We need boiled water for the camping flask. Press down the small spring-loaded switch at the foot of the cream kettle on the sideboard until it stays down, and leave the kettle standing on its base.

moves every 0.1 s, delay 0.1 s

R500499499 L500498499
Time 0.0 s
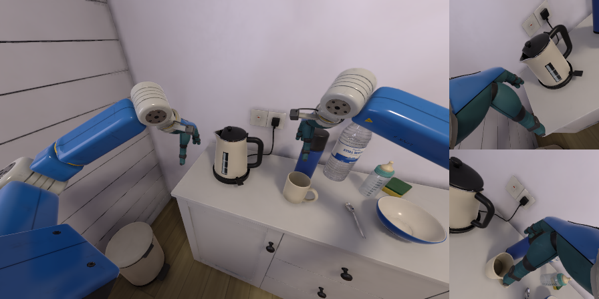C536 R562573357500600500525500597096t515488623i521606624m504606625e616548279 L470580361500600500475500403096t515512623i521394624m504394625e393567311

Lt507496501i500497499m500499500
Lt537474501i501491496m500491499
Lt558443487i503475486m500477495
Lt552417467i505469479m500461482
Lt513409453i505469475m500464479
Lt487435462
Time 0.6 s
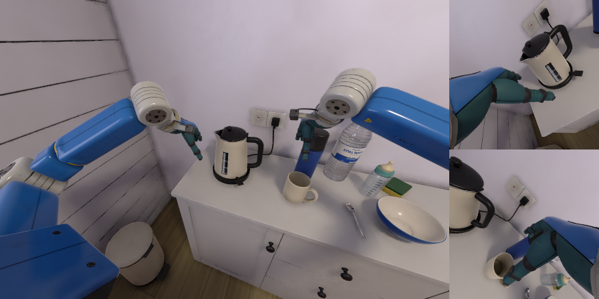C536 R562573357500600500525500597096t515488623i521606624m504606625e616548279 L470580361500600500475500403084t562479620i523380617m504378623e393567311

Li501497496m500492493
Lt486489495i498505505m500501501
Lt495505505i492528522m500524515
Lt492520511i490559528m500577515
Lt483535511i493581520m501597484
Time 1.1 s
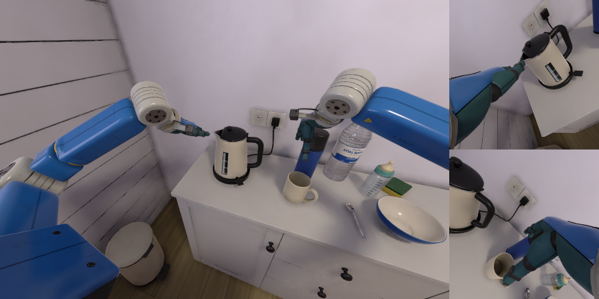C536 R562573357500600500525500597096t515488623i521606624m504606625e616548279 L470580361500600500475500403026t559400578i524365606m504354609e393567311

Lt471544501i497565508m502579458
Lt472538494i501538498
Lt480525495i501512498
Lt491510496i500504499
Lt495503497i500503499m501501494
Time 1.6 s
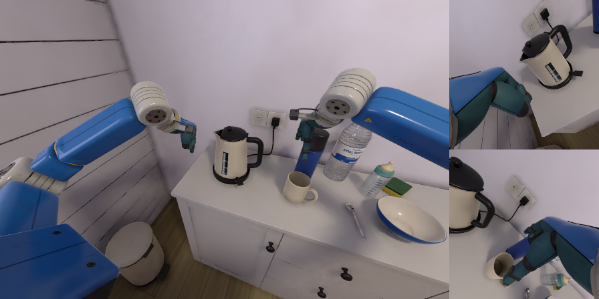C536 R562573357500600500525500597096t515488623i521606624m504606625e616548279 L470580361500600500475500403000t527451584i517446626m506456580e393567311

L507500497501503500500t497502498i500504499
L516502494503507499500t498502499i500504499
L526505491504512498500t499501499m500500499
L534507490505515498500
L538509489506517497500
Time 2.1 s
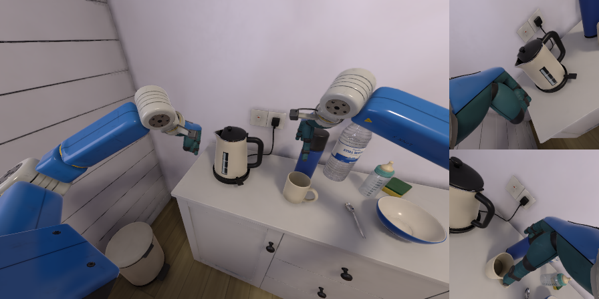C536 R562573357500600500525500597096t515488623i521606624m504606625e616548279 L476581359502600503466503406000t522455581i517452625m507456574e394569312

L540510490507518497500
L539513491507518497500
L538514492507518497500
L537517494507519497500
L536519497506518497500
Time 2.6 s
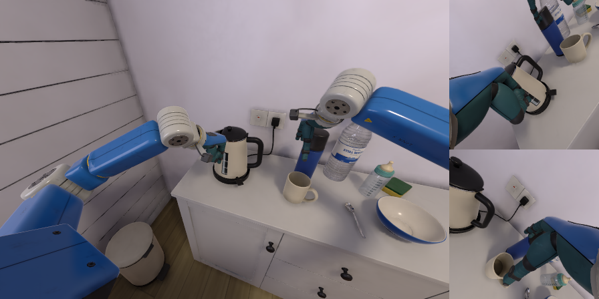C536 R562573357500600500525500597096t515488623i521606624m504606625e616548279 L496588355509599513439515422000t521455580i517452624m506456574e402577316

L533522500506518497500
L530525503506518497500
L524529508507518496500
L518532513507518496500
L510531515506517497500
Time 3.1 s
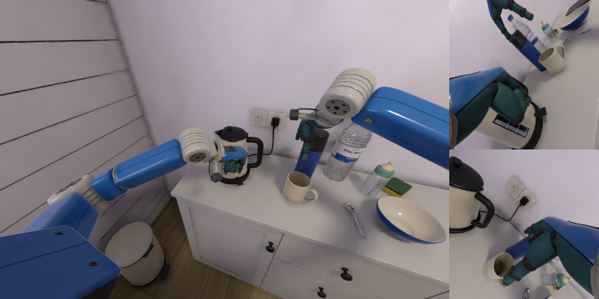C536 R562573357500600500525500597096t515488623i521606624m504606625e616548279 L513601357519596520418526449000t521455580i517452624m506456574e408588316

L504528516506515498500
L500523515505512498500
L498517512504509498500
L497509507502506499500
L498503502
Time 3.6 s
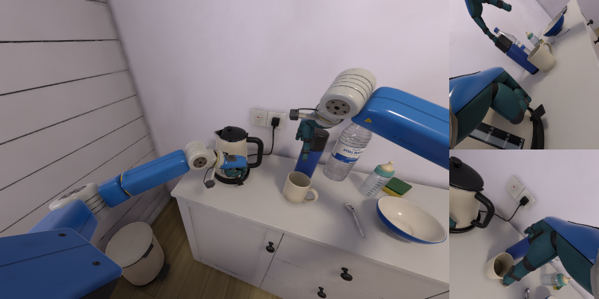C536 R562573357500600500525500597096t515488623i521606624m504606625e616548279 L516615365528593522410534473000t521455580i517452624m506456574e407591314

hold
hold
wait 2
L500498499
L500497498
hold
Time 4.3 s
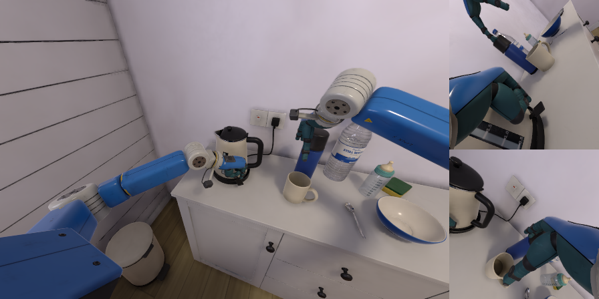C536 R562573357500600500525500597096t515488623i521606624m504606625e616548279 L516616366529593522409534475000t521455580i517452624m506456574e407591313

hold
L500500499
L499508500
L498517501
L498518501
L499514500
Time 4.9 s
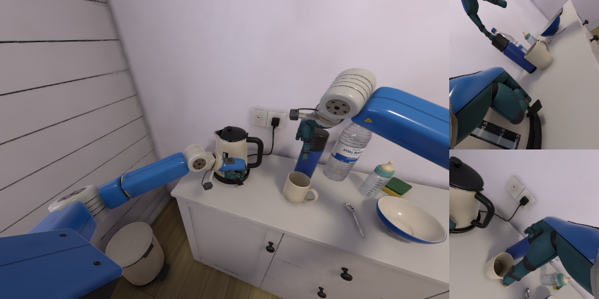C536 R562573357500600500525500597096t515488623i521606624m504606625e616548279 L515619366529593522409534475000t521455580i517452624m506456574e407593313

L500510499
L500508499
L500508499
L500506499
hold
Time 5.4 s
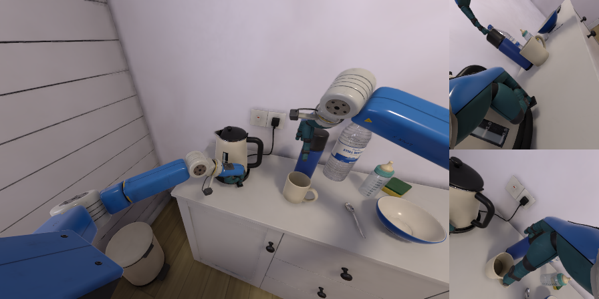C536 R562573357500600500525500597096t515488623i521606624m504606625e616548279 L515625366529593522409534475000t521455580i517452624m506456574e407595311

L500502499i500499500
hold
hold
Li500498501
L500497499i499497501
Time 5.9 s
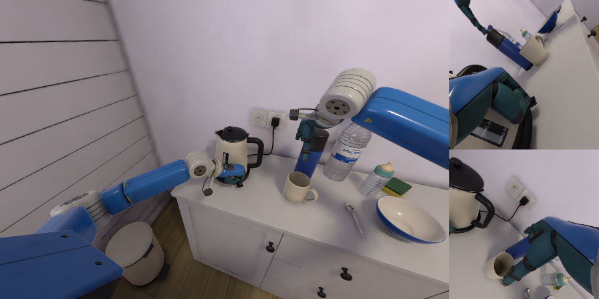C536 R562573357500600500525500597096t515488623i521606624m504606625e616548279 L515625366529593523409534475000t521455580i517452624m506456574e407595311

L499487498i500498501
L497473493i500501500
L493461486
L488458477
L485461470
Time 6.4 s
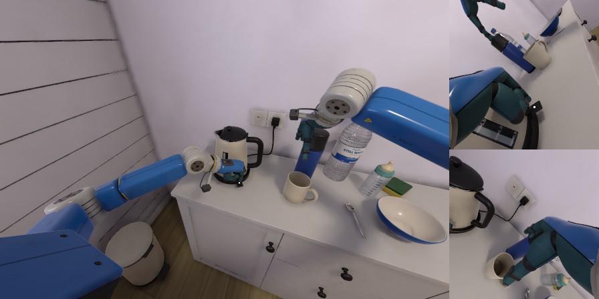C536 R562573357500600500525500597096t515488623i521606624m504606625e616548278 L514619364529593522409534475000t521455580i517451625m506456574e405592311

R500498498 L484470468
L485478472
L490487480
L495493490
hold
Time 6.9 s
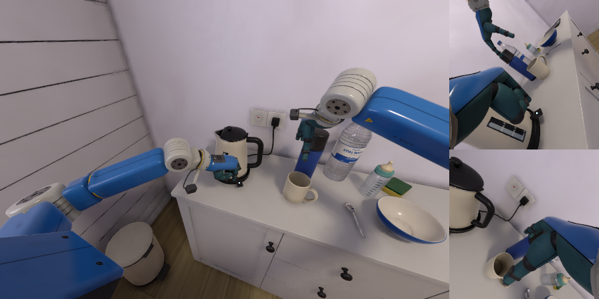C536 R562573357500600500525500597096t515488623i521606624m504606625e616548279 L507603350529593523409534475000t521455580i517452625m506456574e395584307

hold
hold
hold
Lt499500508i499492502m500500504
Lt498507527i499473504m499497520
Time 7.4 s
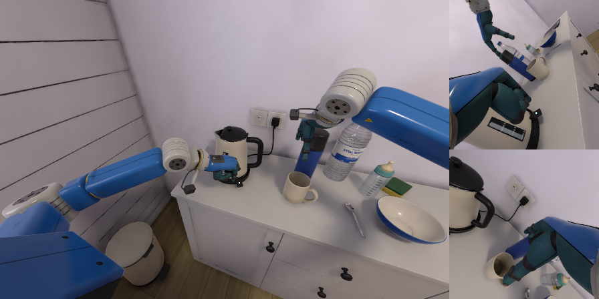C536 R562573357500600500525500597096t515488623i521606624m504606625e616548279 L506602349529593522409534475000t521455580i517452625m506456574e394584307

Lt495530542i500460503m498476542
Lt495554535i504453498m498445545
Lt496550518m499447530
Lt499530503i504480496m500460511
Lt499512498m500481501
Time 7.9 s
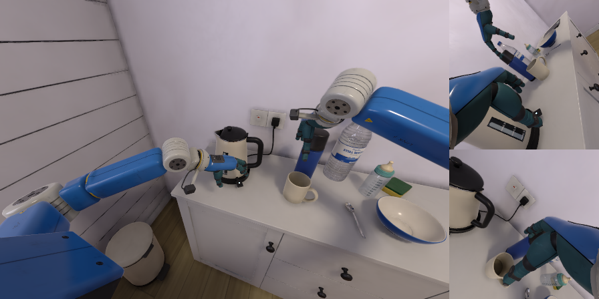C536 R562573357500600500525500597096t515488623i521606624m504606625e616548279 L506602350529593522409534475087t516505625i520399626m504407625e394584307

hold
hold
hold
Lt500501500
hold
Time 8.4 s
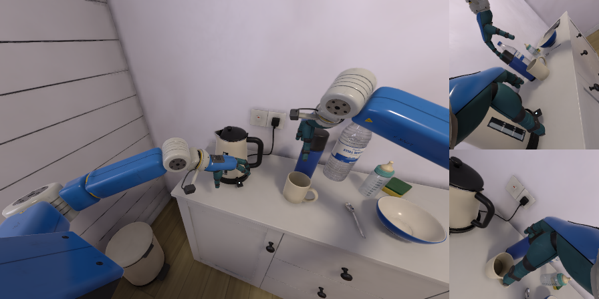C536 R562573357500600500525500597096t515488623i521606624m504606625e616548279 L506602350529593522409534475096t515512623i521394624m504394626e394584307

hold
hold
hold
hold
hold
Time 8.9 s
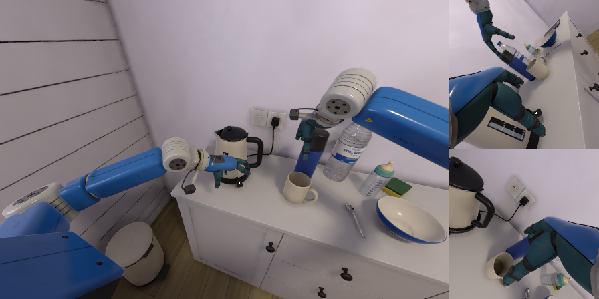C536 R562573357500600500525500597096t515488623i521606624m504606625e616548279 L506602350529593522409534475096t515512623i521394624m504394626e394584307

done
